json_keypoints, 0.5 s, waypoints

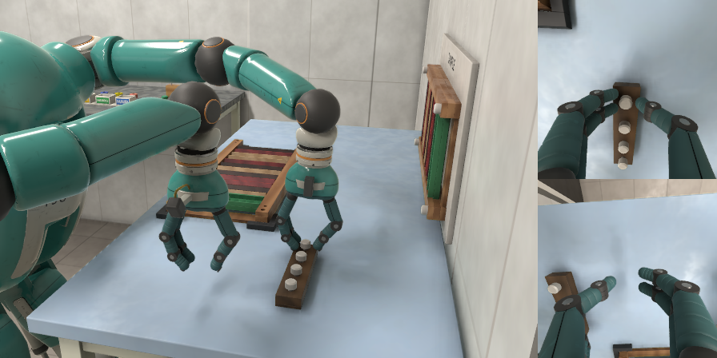R 470 -152 68, 0 0 -100, -100 1 0, 30, tips 0 -24 146, 12 23 146, -12 23 147. L 608 8 37, -4 0 -100, 100 -1 -4, 23, tips 0 20 145, 12 -20 146, -12 -20 147. Base. Camera 724 -796 458, -21 91 -35, 97 23 1
{"right": {"points": [469.4, -152.1, 188.2, 494.7, -152.0, 68.2, 444.4, -151.6, 68.2], "thumb": [0.0, -24.3, 145.8], "index": [11.5, 23.0, 146.5], "middle": [-11.5, 23.1, 146.6]}, "left": {"points": [612.8, 7.6, 157.3, 630.0, 7.5, 36.6, 586.9, 7.8, 38.2], "thumb": [0.0, 19.9, 145.0], "index": [11.5, -20.3, 146.4], "middle": [-11.5, -20.4, 146.7]}, "base": [0.0, 0.0, 0.000]}

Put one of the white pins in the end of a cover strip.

{"right": {"points": [469.3, -152.1, 188.4, 486.7, -152.0, 68.4, 452.2, -151.6, 68.4], "thumb": [0.0, -12.4, 142.5], "index": [11.5, 14.9, 144.3], "middle": [-11.5, 13.8, 144.5]}, "left": {"points": [612.9, 7.6, 157.4, 623.9, 7.6, 37.0, 593.2, 7.8, 38.1], "thumb": [0.0, 14.1, 145.1], "index": [11.5, -12.8, 146.5], "middle": [-11.5, -11.9, 146.5]}, "base": [0.1, 0.1, 0.000]}
